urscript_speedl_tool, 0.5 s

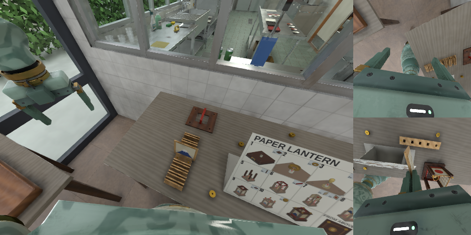R 642 190 101, 0 100 1, 100 0 -5, 4. L -338 276 250, 0 100 0, 87 0 50, 110. Base. Camera 1413, 0 77 64, 100 0 0

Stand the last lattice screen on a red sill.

speedl(in_tool([0.000, 0.001, 0.000, 0.00, 0.00, 0.00]), a=5) # right
rq_move(255) # right
speedl(in_tool([0.000, 0.000, 0.000, 0.00, 0.00, 0.00]), a=5) # left
rq_move(0) # left
set_base([-0.002, -0.062, -0.474])
